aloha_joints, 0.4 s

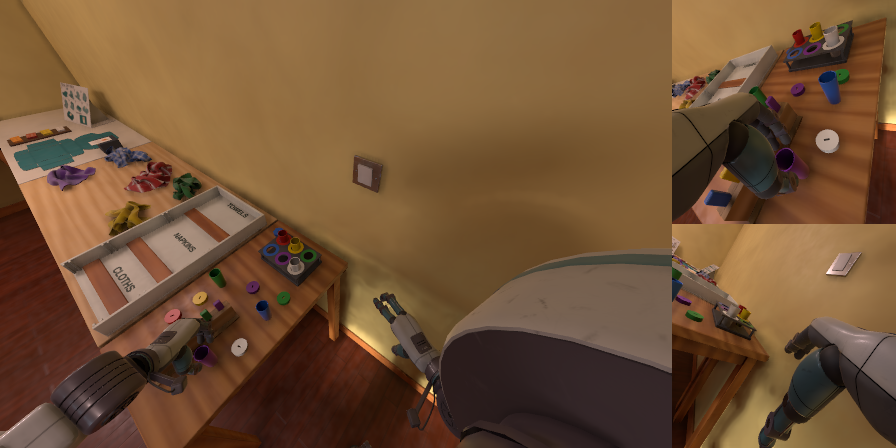R joints -46 -3 14 138 23 -8 -13, 279 -308 73, 57 -10 -82, 80 -14 58, 119, tips 21 -14 152, 30 130 154, 6 130 154. L joints 41 61 -60 131 27 -59 46, 480 166 86, -1 0 -100, -91 42 1, 47, tips 21 -25 153, 34 -91 155, 9 -92 154. Torso joints 541. Camera 135 -43 742, 61 -37 -70, -52 -85 0
[0.708, 1.067, -1.045, 2.292, 0.471, -1.034, 0.802, 0.39, 0.021, -0.025, 0.153, 0.034, -0.091, 0.155, 0.009, -0.092, 0.154, -0.795, -0.051, 0.249, 2.416, 0.408, -0.146, -0.223, 1.00, 0.021, -0.014, 0.152, 0.030, 0.130, 0.154, 0.006, 0.130, 0.154, 0.541]

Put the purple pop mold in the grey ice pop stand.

[0.689, 1.057, -1.051, 2.270, 0.444, -1.014, 0.803, 0.30, 0.022, -0.030, 0.153, 0.034, -0.085, 0.155, 0.009, -0.087, 0.154, -0.795, -0.051, 0.249, 2.416, 0.408, -0.146, -0.223, 1.00, 0.021, -0.014, 0.152, 0.030, 0.130, 0.154, 0.006, 0.130, 0.155, 0.541]
